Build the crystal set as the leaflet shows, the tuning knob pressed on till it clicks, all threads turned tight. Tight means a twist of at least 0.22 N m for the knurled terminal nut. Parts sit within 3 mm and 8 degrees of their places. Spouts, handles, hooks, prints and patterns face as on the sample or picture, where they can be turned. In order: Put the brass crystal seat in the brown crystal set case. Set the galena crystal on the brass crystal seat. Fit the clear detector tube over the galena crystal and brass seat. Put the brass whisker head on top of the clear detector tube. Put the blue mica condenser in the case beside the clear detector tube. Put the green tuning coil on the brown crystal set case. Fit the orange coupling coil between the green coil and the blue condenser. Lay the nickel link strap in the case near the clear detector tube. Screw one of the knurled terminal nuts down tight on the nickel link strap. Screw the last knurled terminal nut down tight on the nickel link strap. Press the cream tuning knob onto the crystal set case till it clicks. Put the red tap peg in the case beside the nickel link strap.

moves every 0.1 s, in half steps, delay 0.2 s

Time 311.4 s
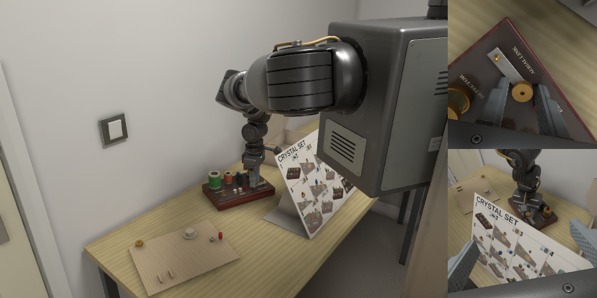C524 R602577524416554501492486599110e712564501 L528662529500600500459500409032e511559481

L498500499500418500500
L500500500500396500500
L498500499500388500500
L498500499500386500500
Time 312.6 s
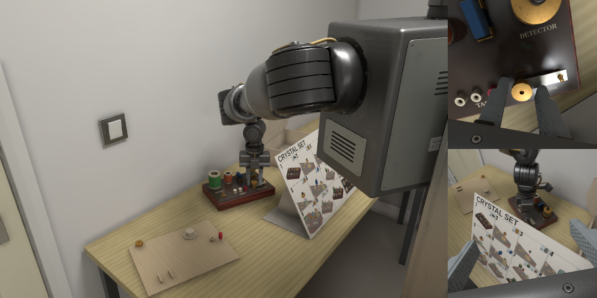C524 R602577524416554501492486599110e712564501 L528662529500600500600500503032e511568477

L500500500500384500500
L501500498500384500500
L500500500500384500500
L500500500500384500500
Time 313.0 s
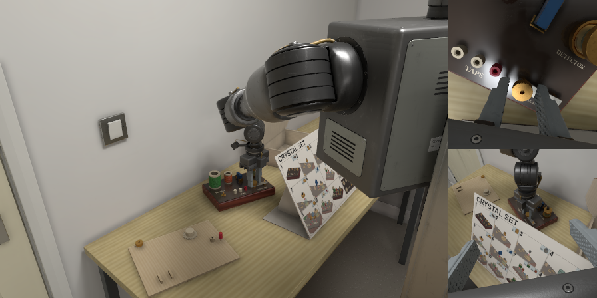C524 R602577524416554501492486599110e712564501 L528662529500600500567500575032e511571476

L500500500500386500500
L500500500500384500500
L500500500500384500500
L500500500500384500500
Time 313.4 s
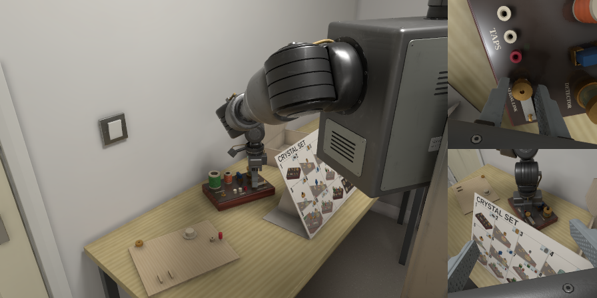C524 R602577524416554501492486599110e712564501 L528662530500600500492500600032e512574474

L500500500500386500500
L498500499500384500500
L500500500500384500500
L501500498500384500500
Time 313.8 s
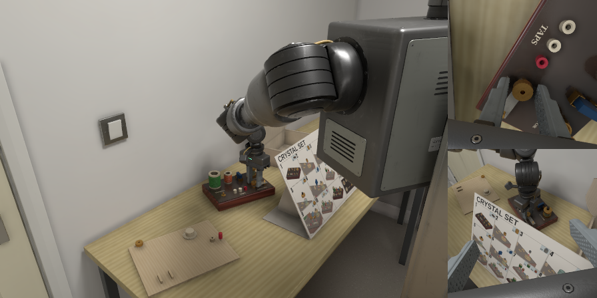C524 R602577524416554501492486599110e712564501 L528662530500600500416500555032e512578473

L500500500500384500500
L500500500500384500500
L498500499500384500500
L500500500500386500500
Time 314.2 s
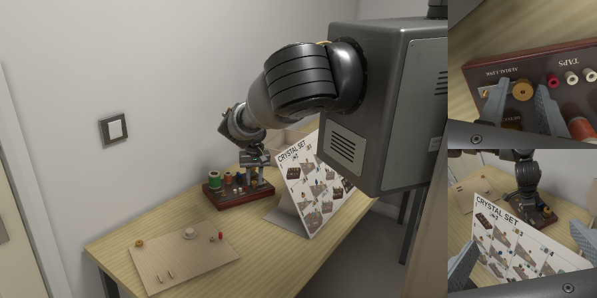C524 R602577524416554501492486599110e712564501 L528662529500600500403500476032e513581471

L500500500500384500500
L500500500500388500500
L498500499502404501500
L500500500502428501488
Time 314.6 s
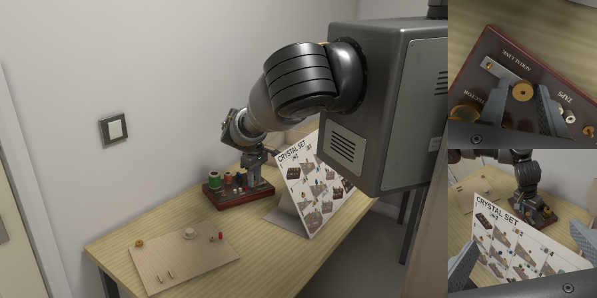C524 R602577524416554501492486599110e712564501 L528662530500600500442500419032e514584469

L501500498500458500500e508518489
hold
hold
L500500500500500500500
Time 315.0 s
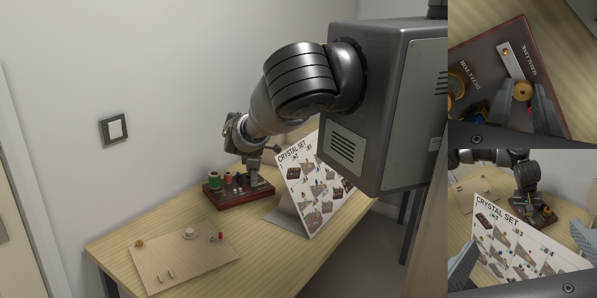C524 R602577524416554501492486599110e712564501 L528662529500600500482500402022e515588466

hold
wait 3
L500500500500526500500
L500500500500554500500
L500500500500582500500
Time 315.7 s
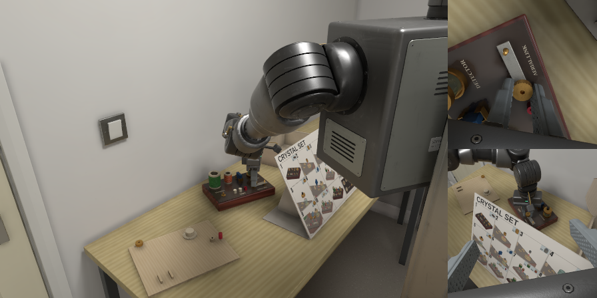C524 R602577524416554501492486599110e712564501 L528662529500600500477500403022e515588467

L500500500500602500500
L500500500500614500500
L500500500500616500500
L500500500500616500500
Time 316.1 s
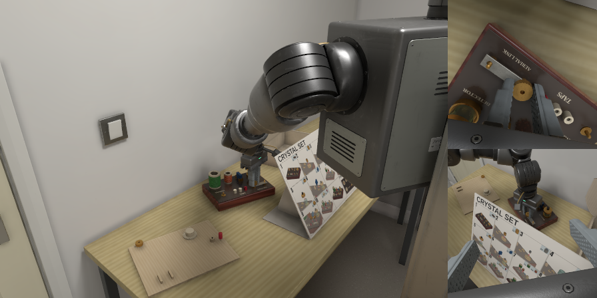C524 R602577524416554501492486599110e712564501 L528662530500600500429500430022e514585468

L500500500500616500500
L500500500500616500500
L500500500500616500500
L500500500500618500500
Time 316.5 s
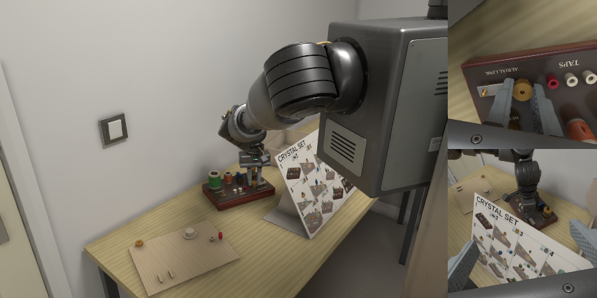C524 R602577524416554501492486599110e712564501 L528662530500600500400500503022e513581471

L500500500500618500500
L500500500500616500500
L500500500500616500500
L500500500500616500500
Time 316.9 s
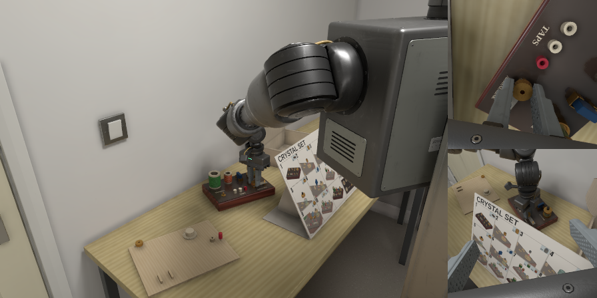C524 R602577524416554501492486599110e712564501 L528662529500600500434500575022e512578472

L500500500500616500500
L500500500500616500500
L500500500500616500500
L500500500502618501500
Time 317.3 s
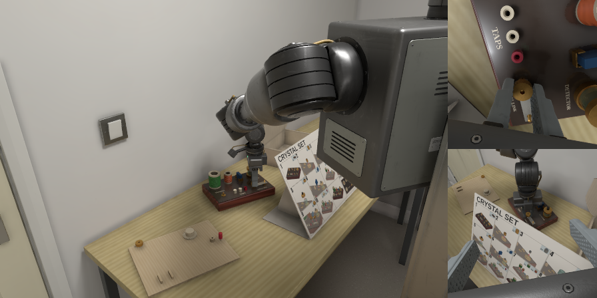C524 R602577524416554501492486599110e712564501 L528662529500600500508500600022e512575474

L500500500502616501500
L500500500500616500500
L500500500500616500500
L500500500500616500500
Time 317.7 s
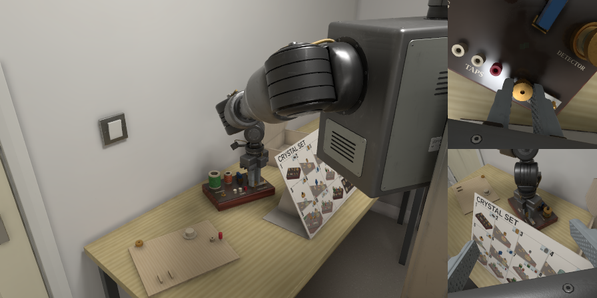C524 R602577524416554501492486599110e712564501 L528662529500600500578500562022e511572475

L500500500500616500500
L500500500502616501500
L500498500502616501500
L502498501500616500500
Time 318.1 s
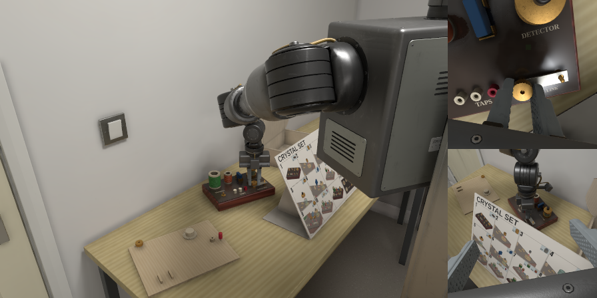C524 R602577524416554501492486599110e712564501 L528662529500600500597500476022e511569477

L502498501499616502500
L502498501500616500500
L502498501500616500500
L502498501500616500500
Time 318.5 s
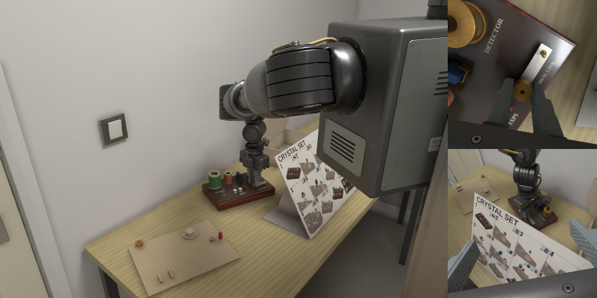C524 R602577524416554501492486599110e712564501 L528662529500600500549500413022e511565479

L502498501500612500500
L502498501500596500500
L502498501500574500510e502472507
L500498500500542500500
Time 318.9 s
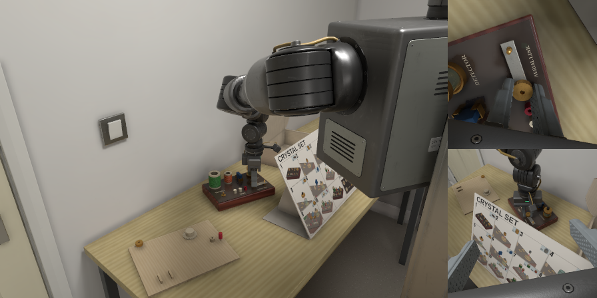C524 R602577524416554501492486599110e712564501 L528662529500600500483500401022e511562480

L500498500500510500500
L500500500500476500500
L500500500500448500500
L498500499500418500500
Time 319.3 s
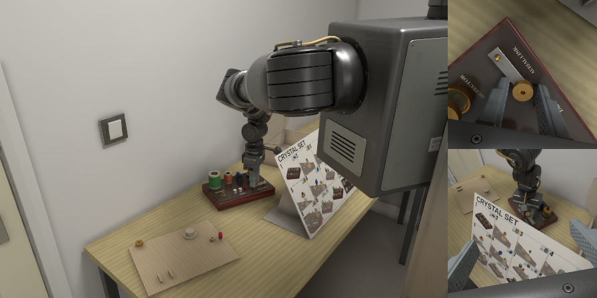C524 R602577524416554501492486599110e712564501 L528662530500600500464500407032e512558481

L498500499502396501500
L498500499500386500500
L500500500500384500500
L498500499500384500500
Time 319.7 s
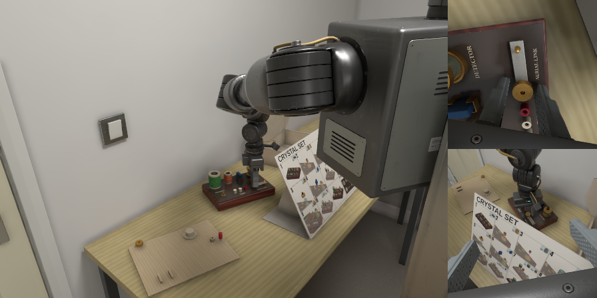C524 R602577524416554501492486599110e712564501 L528662529500600500519500402032e511561480

L501500498500384500500
L498500499500382500500
L500500500500382500500
L500500500500384500500
